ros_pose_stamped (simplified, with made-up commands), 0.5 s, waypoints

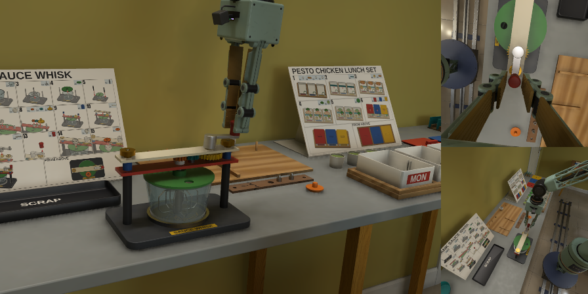R 124 -596 1075, 8 1 -100, 0 -100 -1, 33. Base. Camera 651 259 1303, -48 -83 -28, -87 48 6
pose: {position: {x: 0.1238, y: -0.5957, z: 1.0751}, orientation: {x: -0.999, y: 0.002, z: -0.039, w: 0.003}}
gripper: {position: 0.0330}
base: {forward: 0.0000, left: 0.0000, turn_left: 0.000}

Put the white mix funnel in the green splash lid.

pose: {position: {x: 0.0926, y: -0.6508, z: 1.1162}, orientation: {x: -0.993, y: 0.111, z: -0.035, w: -0.003}}
gripper: {position: 0.0600}
